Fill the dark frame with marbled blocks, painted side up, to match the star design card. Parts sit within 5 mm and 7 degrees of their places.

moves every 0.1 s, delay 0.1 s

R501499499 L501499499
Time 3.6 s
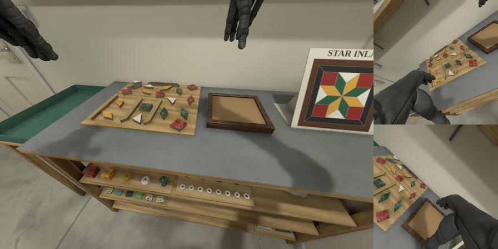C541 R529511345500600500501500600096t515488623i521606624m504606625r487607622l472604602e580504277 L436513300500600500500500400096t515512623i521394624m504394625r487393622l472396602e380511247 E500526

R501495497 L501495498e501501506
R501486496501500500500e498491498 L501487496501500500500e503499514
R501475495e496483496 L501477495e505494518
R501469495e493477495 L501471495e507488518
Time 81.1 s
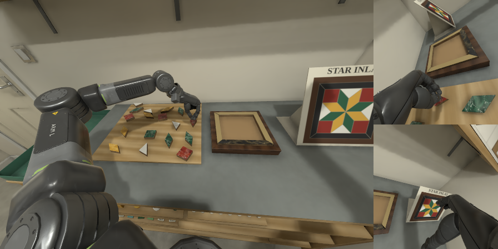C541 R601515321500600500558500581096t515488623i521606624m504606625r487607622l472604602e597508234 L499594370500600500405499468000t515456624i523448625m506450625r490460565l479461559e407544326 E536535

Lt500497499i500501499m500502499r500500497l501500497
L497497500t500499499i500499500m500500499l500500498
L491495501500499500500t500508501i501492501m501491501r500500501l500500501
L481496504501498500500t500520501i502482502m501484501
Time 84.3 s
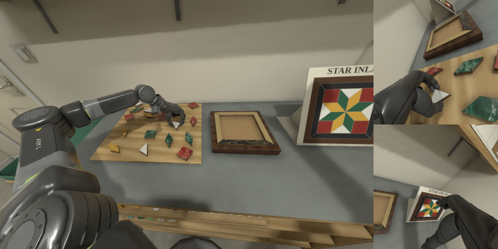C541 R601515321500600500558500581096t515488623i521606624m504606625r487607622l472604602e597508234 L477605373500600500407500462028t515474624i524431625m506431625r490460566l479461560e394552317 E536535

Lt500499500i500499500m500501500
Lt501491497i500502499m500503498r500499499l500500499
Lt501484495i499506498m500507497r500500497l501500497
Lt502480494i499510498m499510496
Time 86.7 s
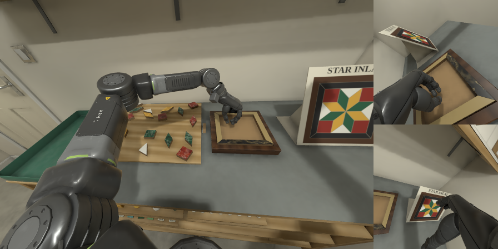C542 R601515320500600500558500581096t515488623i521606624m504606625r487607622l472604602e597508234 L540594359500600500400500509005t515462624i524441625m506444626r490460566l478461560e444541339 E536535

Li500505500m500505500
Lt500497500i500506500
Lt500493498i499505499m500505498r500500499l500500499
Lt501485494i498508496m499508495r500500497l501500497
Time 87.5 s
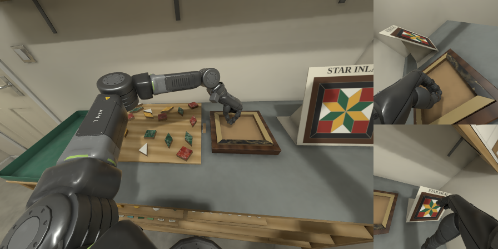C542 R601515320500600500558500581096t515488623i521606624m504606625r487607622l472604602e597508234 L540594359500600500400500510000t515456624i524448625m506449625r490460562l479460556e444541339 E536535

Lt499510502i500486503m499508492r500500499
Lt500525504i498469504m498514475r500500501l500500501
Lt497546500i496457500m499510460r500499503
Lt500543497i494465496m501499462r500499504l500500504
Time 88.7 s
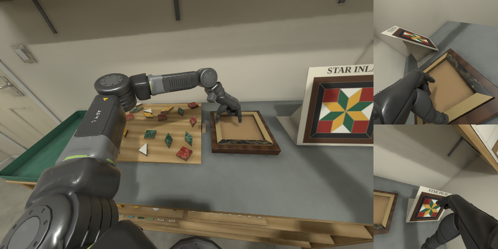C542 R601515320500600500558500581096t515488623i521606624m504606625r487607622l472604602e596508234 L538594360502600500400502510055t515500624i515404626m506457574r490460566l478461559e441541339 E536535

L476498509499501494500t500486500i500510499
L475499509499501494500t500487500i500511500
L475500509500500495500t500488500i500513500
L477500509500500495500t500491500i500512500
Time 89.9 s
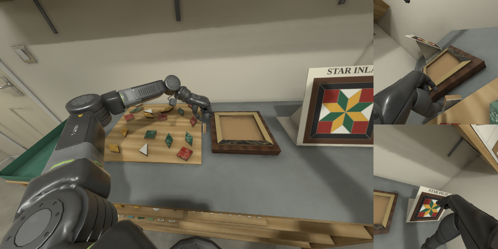C541 R601515321500600500558500581096t515488623i521606624m504606625r487607622l472604602e597508234 L513597372524597498403524510013t515474624i515434625m506457574r490460565l478461559e417553332 E536535

Lt501494499i501505499m500500499r500500499l501500499
Lt500499500i500501500m499500500r500501500l501500500
Lt500496499i500504499m500500499r500500499
Lt499502501i499498501m500500501r500500501l500500501
Lt500498500i500502500
Lt500502501i500498501
hold
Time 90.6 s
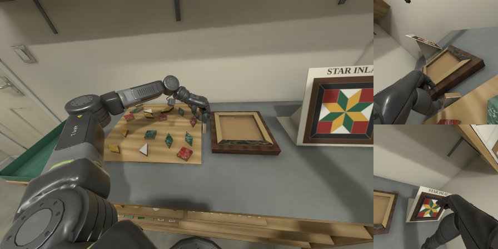C541 R601515321500600500558500581096t515488623i521606624m504606625r487607622l472604602e597508234 L512597372524597498403524510010t515471624i516435626m506456574r490460566l479461560e416553332 E536535

hold
hold
Li499500500
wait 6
L500503494
L501507490500501499500
L501510489
L500510492
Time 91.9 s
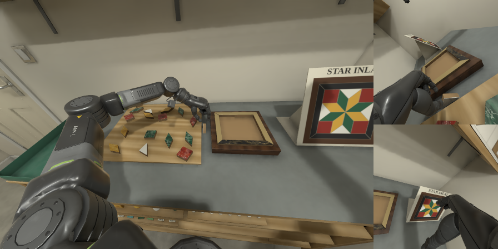C541 R601515321500600500558500581096t515488623i521606624m504606625r487607622l472604602e597508234 L512599370524597497404524511011t515471625i515435626m506456574r490460566l479461560e416554332 E536535

L500510495
L499510498
L500507499
L499505499
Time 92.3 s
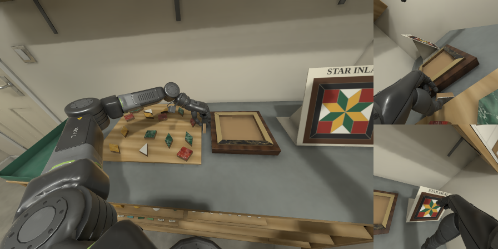C541 R601515321500600500558500581096t515488623i521606624m504606625r487607622l472604602e597508234 L512604368524597497404525511011t515471625i515435626m506456574r490460566l479461560e415555331 E536535

hold
L500500499
hold
Lt500495500i501506500
L500499498
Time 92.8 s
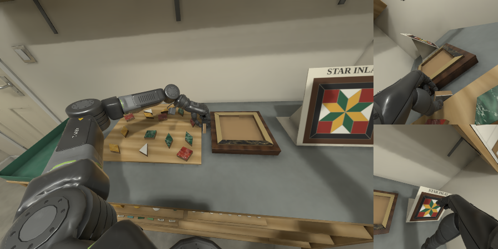C541 R601515321500600500558500581096t515488623i521606624m504606625r487607622l472604602e597508234 L512605369524597497404525511011t515471625i515435626m506456574r490460566l479461560e415556331 E536535

Lt500495500i501507500
Lt500499499i500503499
Lt501495498i501506498m500500499r500500499l500500499
Lt501490497i502510496m500500497r500500497l500500497
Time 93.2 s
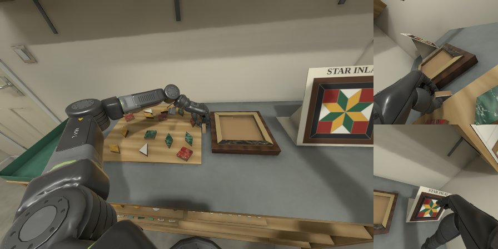C541 R601515321500600500558500581096t515488623i521606624m504606625r487607622l472604602e597508234 L512605368524597497404525511005t515468625i516440626m506456574r490460566l479461560e415556331 E536535

Lt501487496i502511496
Lm500500497r500500497l501500497
L500495499m500500497r500500497
L500489499m500500497l501499498
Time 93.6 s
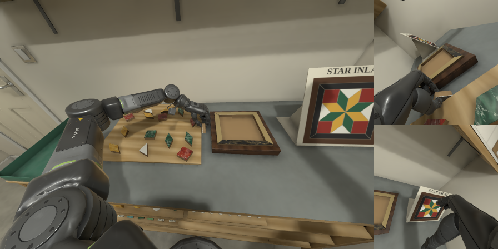C541 R601515321500600500558500581096t515488623i521606624m504606625r487607622l472604602e597508234 L512605368524597497404525511004t515467624i516441625m506456571r490460563l479461557e415556331 E536535

L500483499m500500497r500500497l500500498e501492501
L500480499
L500479499m500500497r500500497l500500498
L501479498
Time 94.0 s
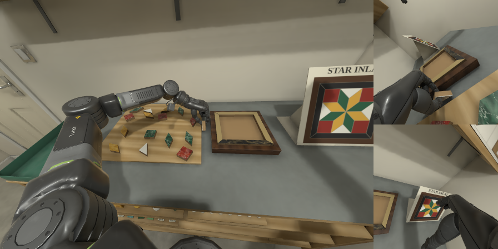C542 R601515320500600500558500581096t515488623i521606624m504606625r487607622l472604602e597508234 L512600368524597497404525511004t515467624i516441625m506456568r491460560l479460554e414553331 E536535

L506481497500499501500m500500497r499499498l500499498
R500499498 L515485494
L524491490
L528496489t502488497i501510497m500499498r500499499l500499499
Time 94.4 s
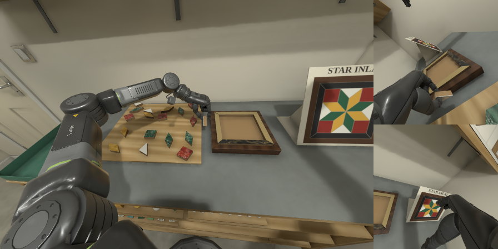C542 R601515320500600500558500581096t515488623i521606624m504606625r487607622l472604602e597508234 L514593367524597497403524510004t515467624i516441625m506456564r490459557l479459552e416551332 E536535

L530498489e519495508
L530498488e521493508
L530498488t502489497r500498499
L529499488501499499500
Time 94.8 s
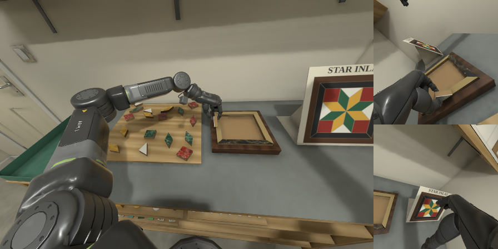C542 R601515320500600500558500581096t515488623i521606624m504606625r487607622l472604602e597508234 L526592363523597497403524510004t515467624i516440625m506455562r490459556l478458551e423549335 E536535

L525503490
L517506493
L509507496500500500500
L503504498
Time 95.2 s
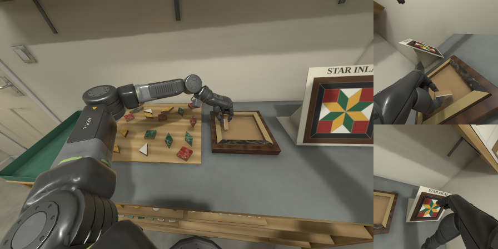C541 R601515321500600500558500581096t515488623i521606624m504606625r487607622l472604602e597508234 L536593360524597498403524510004t516467624i516441625m506455562r490457556l478458551e430549337 E536535

hold
hold
hold
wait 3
L500499498500500501500
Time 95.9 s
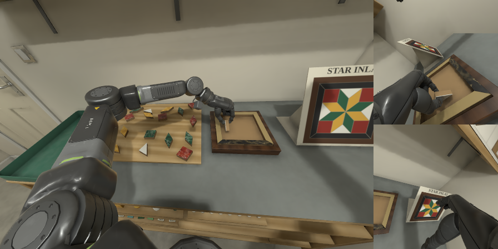C542 R601515320500600500558500581096t515488623i521606624m504606625r487607622l472604602e597508234 L537595360524597498403524510004t516467624i516441625m506455562r490457556l478458551e430549337 E536535

L500500498500500502500
L501501498500500502500
L501501499501500503500
L500501499501500503500
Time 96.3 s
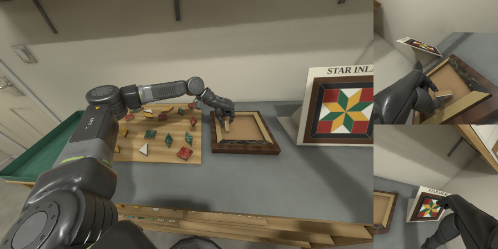C541 R601515320500600500558500581096t515488623i521606624m504606625r487607622l472604602e597508234 L537596360522598497403522510004t516467624i516441625m506455562r490457556l478458551e431549337 E536535

L500500499501500503500
L500501499
L501500499500500502500t500489496i502511496
L500501498500500503500
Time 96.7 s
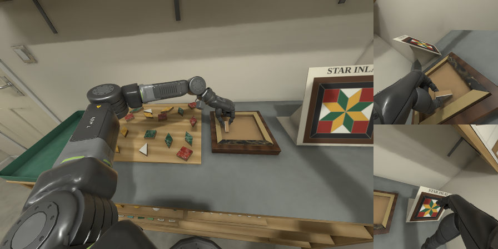C541 R601515320500600500558500581096t515488623i521606624m504606625r487607622l472604602e597508234 L537596360518598498402518510004t516467624i516441625m506455562r490457556l478458551e432548338 E536535

L501501498500500503500
L500502498501500503500
L500501499501500503500
L500500498
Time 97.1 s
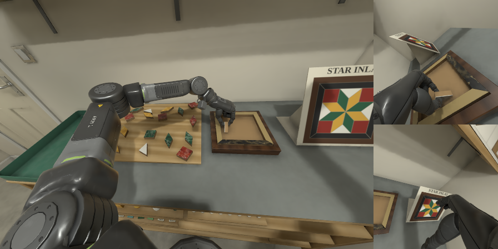C542 R601515320500600500558500581096t515488623i521606624m504606625r487607622l472604602e597508234 L537598360514599499401514510004t515467624i516441625m506455562r490457556l478458551e434547338 E536535

L501500498500500502500
L501501498500500502500
L501500499500500502500t501491498i501508498
L500500499t500497499i500503499
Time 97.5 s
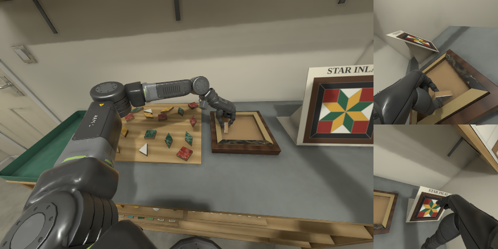C541 R601515320500600500558500581096t515488623i521606624m504606625r487607622l472604602e597508234 L537598360511599499401511510004t515467624i516441625m506455562r490457556l478458551e435547338 E536535

Lt500501500i500499500
Lt500501500
Lt500502500i500498500
Lt500502500i500498500
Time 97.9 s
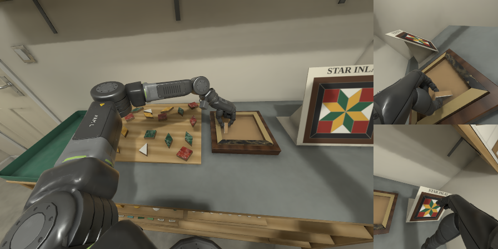C542 R601515320500600500558500581096t515488623i521606624m504606625r487607622l472604602e597508234 L537599360511599498401511510007t515469624i516439625m506455562r490457556l478458551e436547338 E536535

Lt500502500i500498500
Li499497500m500500502r500501502l500501501
Lm500501507r500502506l501502505
Lm500501505r500501504l500501504
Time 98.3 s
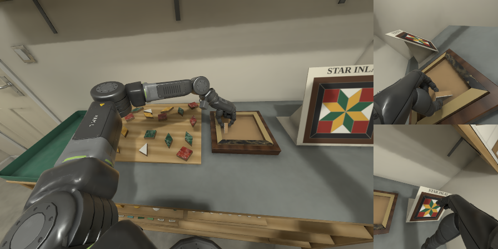C542 R601515320500600500558500581096t515488623i521606624m504606625r487607622l472604602e597508234 L537599360511599498401511510010t515471624i516436625m506455564r490458557l478459552e436547338 E536535

Lt501503500i500498500m500503505r500503504l500501503
L502497498t500508500i500492500m500502504r500502504l500500502
L503496498t500512500i500488500
L504496498m500500502l501500502
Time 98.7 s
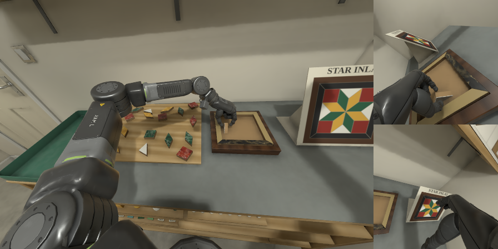C542 R601515320500600500558500581096t515488623i521606624m504606625r487607622l472604602e597508234 L537598359511599498401511510017t515476624i515430626m507458571r490461563l478460556e436546338 E536535

L504496499t500507500m500498503r500500502
L505497499t500505500l500500502e507496501
L505498499t500504500r500499501
L505499498t500501500r500499501
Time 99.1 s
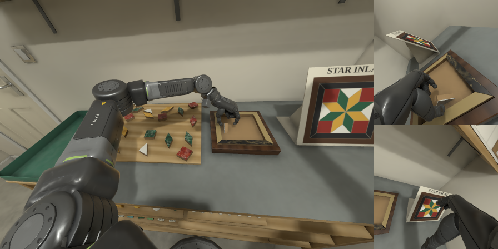C542 R601515320500600500558500581096t515488623i521606624m504606625r487607622l472604602e597508234 L539597359511599499401511510030t515484624i515423625m507456574r490461565l478460558e437545339 E536535

L506499497t500499500
L506498497l501501501
L506498498
L505499499
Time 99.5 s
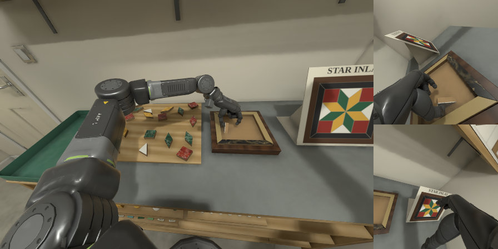C542 R601515320500600500558500581096t515488623i521606624m504606625r487607622l472604602e597508234 L541597359511599498401511510030t515484624i515423625m507456574r490460566l479461560e439545339 E536535

L506499498
L506499498
L506498498
L506499498
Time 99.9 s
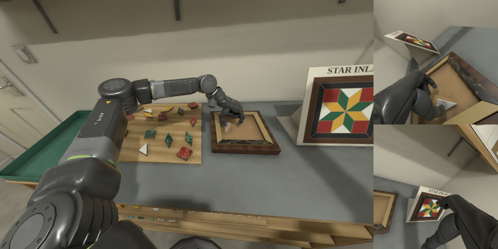C542 R601515320500600500558500581096t515488623i521606624m504606625r487607622l472604602e597508234 L544597359511599498401511510029t515484624i515423625m507456574r490460566l479461560e442545339 E536535

L506498498
L503495499501500501500
L500491500
L499492501501500502500
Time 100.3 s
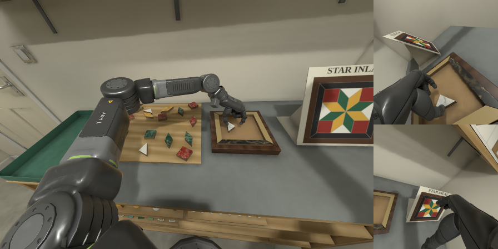C542 R601515320500600500558500581096t515488623i521606624m504606625r487607622l472604602e597508234 L545596359510600499401510510029t515484624i515423625m507456574r490460566l479461560e444545339 E536535

L499494502500500503500
L500496502500500504500
L501497502500500504500
L501498502501500504500
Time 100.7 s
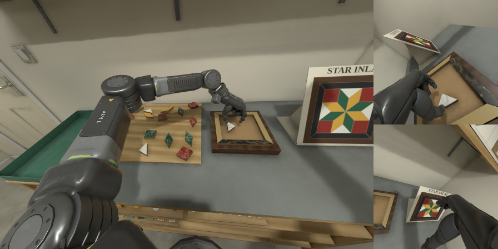C542 R601515320500600500558500581096t515488623i521606624m504606625r487607622l472604602e597508234 L545594360506600499401506510029t515484624i515423625m507456574r490460566l479461560e445543339 E536535

L500498502501500503500
L500497503501500503500
L500498502500500503500
L501498500
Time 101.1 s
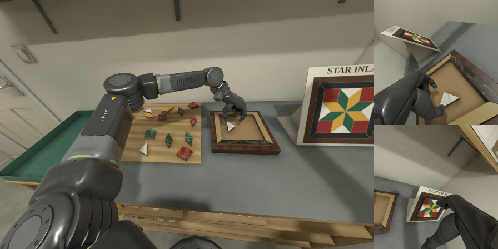C542 R601515320500600500558500581096t515488623i521606624m504606625r487607622l472604602e597508234 L545594362501600500401501510029t515484624i515423625m507456574r490460566l479461560e448542339 E536535

hold
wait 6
Lt500501500i500499500m500500501
Lt500507501i501491501m499499511
Lt500517501i504485501m498486534
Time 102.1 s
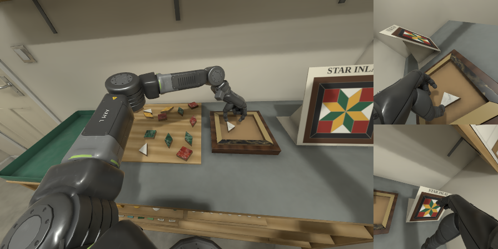C542 R601515320500600500558500581096t515488623i521606624m504606625r487607622l472604602e597508234 L545594362500600500400500510030t515484624i515422625m507456574r490460566l479461560e449541339 E536535

Lt500523500i505477499m499464546
Lt500521498i506481498m501443536
Li505488498m502453515
Lm501473502
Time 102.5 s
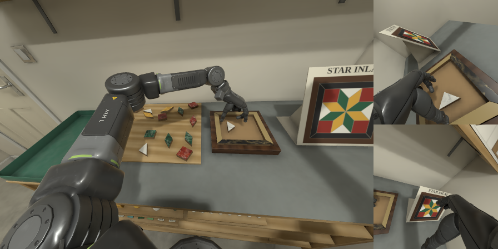C542 R601515320500600500558500581096t515488623i521606624m504606625r487607622l472604602e597508234 L545594362500600500400500510083t515508624i521398625m505421624r490460566l479461560e449541339 E536535

hold
hold
L500499498501500501500t500495502i500506501m500506500
L500499498501500503500t500489502i500512501m500511500
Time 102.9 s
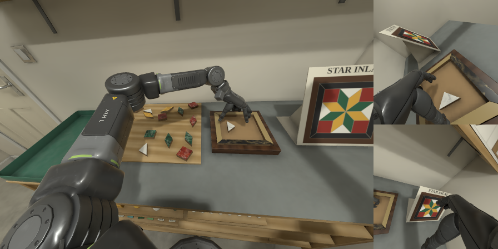C542 R601515320500600500558500581096t515488623i521606624m504606625r487607622l472604602e597508234 L545594362500600500400500510096t515512623i523395625m506394626r490460566l479461560e449541339 E536535

L500498497501500504500t500489501m500511500
L500498498500500504500t500489500i500506498m500511499
L500498497500500504500i500507499m500511500
L500499497501500504500i500511500m500512500
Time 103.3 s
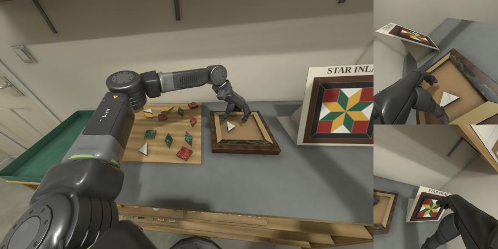C542 R601515320500600500558500581096t515488623i521606624m504606625r487607622l472604602e596508234 L545594361496600500401496510077t515500626i523408626m506407625r490460566l479461560e451540339 E536535

L500498497501500504500t500497498i500512500m500512500e508494499
L500498497501500504500t500491500i500512500m500512500e506493498
L500498497500500504500t500488500i500512500m500511500
L500498497500500504500t500488500i500505500m500505500
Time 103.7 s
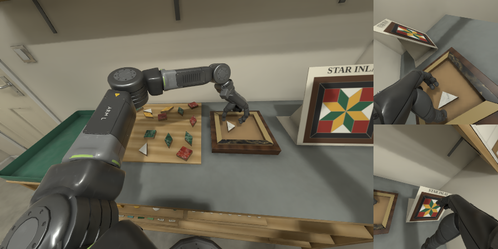C542 R601515320500600500558500581096t515488623i521606624m504606625r487607622l472604602e596508234 L545594361490599501401490510055t515493624i523422625m506423625r490460566l479461560e453538339 E536535

L500499497500500504500t500490500i500504500m500503500
L500498497501500504500t501500500i500502500m500502500
L500498497501500504500t501495499i500506499m500506499r500500498l500500499
L500498497501500503500t500496500i500501500m500501500r499500500l500499500
